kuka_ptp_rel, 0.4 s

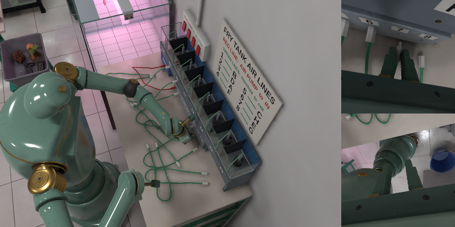R joints 107 69 -80 127 152 -112 83, 356 -243 255, -7 26 -96, 24 -93 -27, 26. L joints 70 9 -70 72 60 -103 106, 634 69 47, 50 16 -85, 30 -96 0, 12. Torso joints 318. Base. Camera 463 -591 1351, 5 52 -85, 100 -7 2

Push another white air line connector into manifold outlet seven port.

R: PTP_REL {A1 0.01, A2 -0.05, A3 -0.01, A4 -0.02, A5 -0.01, A6 0.00, A7 0.03}
L: PTP_REL {A1 0.08, A2 0.47, A3 0.16, A4 -0.13, A5 -0.01, A6 0.51, A7 -0.71}
L: GRIP(0.1)
